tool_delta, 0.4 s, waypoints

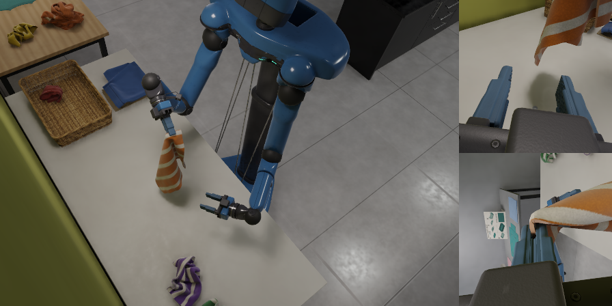R -137 1269 933, 41 47 -78, -44 85 29, 4. L 17 1552 772, -91 18 38, 38 0 92, 52. Base. Camera 2554, 7 83 55, 100 -8 0

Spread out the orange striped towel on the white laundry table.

R500500500500500500502 L500500500 B500500500
